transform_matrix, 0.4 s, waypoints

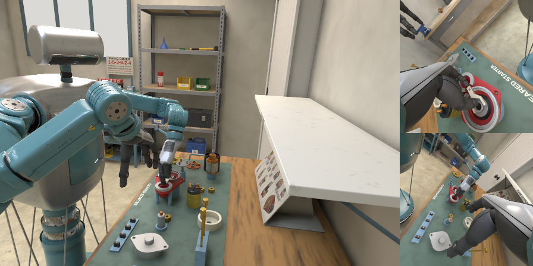R 463 -269 1038, 0 0 -100, 27 96 0, 96, tips 15 -12 123, 23 105 125, 7 107 125. L 462 -14 895, 0 12 -99, 3 99 12, 23, tips 15 -20 124, 15 -74 125, 6 -43 74. Base. Camera 689 -817 1327, -13 95 -30, 99 15 4
right matrix: -0.964 0.265 -0.005 0.463 0.265 0.964 -0.001 -0.269 0.005 -0.002 -1.000 1.038; gripper: 0.096; thumb: 0.015 -0.012 0.123; index: 0.023 0.105 0.125; middle: 0.007 0.107 0.125
left matrix: -0.999 0.033 -0.003 0.462 0.032 0.992 0.122 -0.014 0.007 0.122 -0.992 0.895; gripper: 0.023; thumb: 0.015 -0.020 0.124; index: 0.015 -0.074 0.125; middle: 0.006 -0.043 0.074
base: 0.000 0.000 0.000

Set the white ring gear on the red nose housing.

right matrix: -0.942 0.335 -0.005 0.492 0.335 0.942 0.000 -0.246 0.004 -0.002 -1.000 1.012; gripper: 0.089; thumb: 0.015 -0.004 0.125; index: 0.023 0.100 0.126; middle: 0.007 0.102 0.125
left matrix: -0.999 -0.051 -0.008 0.470 -0.051 0.992 0.114 0.005 0.003 0.114 -0.993 0.919; gripper: 0.037; thumb: 0.015 -0.008 0.124; index: 0.015 -0.085 0.125; middle: 0.006 -0.044 0.074
